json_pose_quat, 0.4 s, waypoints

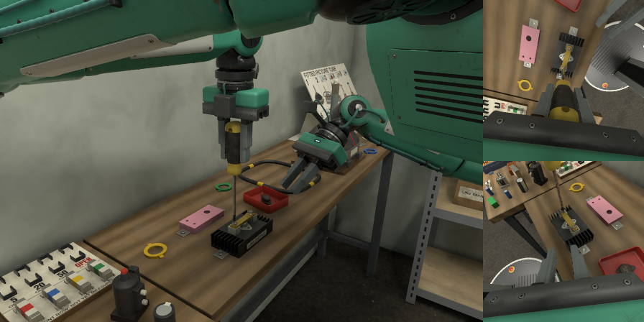R 392 31 103, 2 77 -64, 100 -3 -1, 24. L 403 164 197, 0 1 -100, -90 -44 -1, 31. Camera -116 492 414, 78 -51 -35, -55 -83 0
{"right": {"position": [0.392, 0.031, 0.103], "rotation": [0.300, -0.651, -0.628, -0.303], "gripper": 0.024}, "left": {"position": [0.403, 0.164, 0.197], "rotation": [0.006, -0.848, 0.530, 0.002], "gripper": 0.031}}

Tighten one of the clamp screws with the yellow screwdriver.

{"left": {"position": [0.404, 0.165, 0.197], "rotation": [0.009, -0.994, 0.106, 0.000], "gripper": 0.000}}
